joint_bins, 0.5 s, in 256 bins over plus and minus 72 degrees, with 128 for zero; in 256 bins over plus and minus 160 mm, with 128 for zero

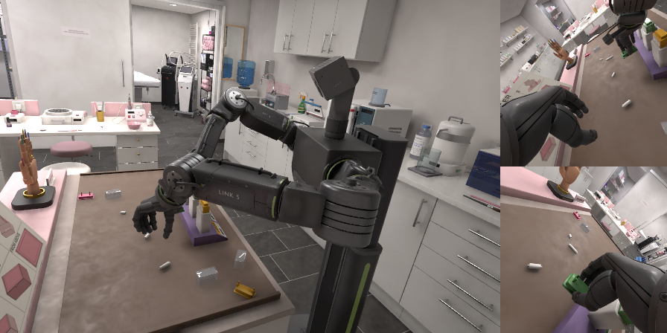R joints 116 4 -132 92 90 -78 137, 541 -64 945, 1 0 -100, 56 -83 0, 18, tips 13 25 104, 17 56 105, 3 56 105, -11 54 102, -23 53 92. L joints 115 57 -112 96 109 -51 -10, 563 228 1052, 0 0 -100, -72 70 0, 30, tips 13 -18 104, 17 -61 105, 3 -61 105, -11 -61 102, -24 -63 92. Torso joints 703. Base. Camera 501 832 1452, -21 -91 -35, -98 18 10

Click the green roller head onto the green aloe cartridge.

147 146 129 154 118 142 102 10 128 128 128 128 128 128 128 128 128 128 128 128 128 128 128 130 127 125 128 130 129 127 96 128 128 128 128 128 128 128 128 128 128 128 128 128 128 128 128 128 128 128
